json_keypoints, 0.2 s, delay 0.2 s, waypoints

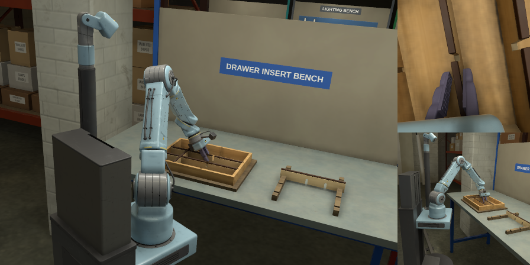R 508 176 910, 21 -52 -83, -92 -38 0, 19. Base. Camera -686 -907 1631, 68 65 -35, 71 -70 6
{"arm": {"points": [482.7, 238.2, 1009.7, 526.3, 183.2, 910.4, 490.1, 168.2, 910.6]}, "base": [0.0, 0.0, 0.000]}

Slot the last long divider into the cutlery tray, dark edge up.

{"arm": {"points": [479.1, 236.9, 1012.7, 525.5, 183.3, 913.5, 485.4, 166.0, 913.6]}, "base": [0.1, -0.4, 0.001]}
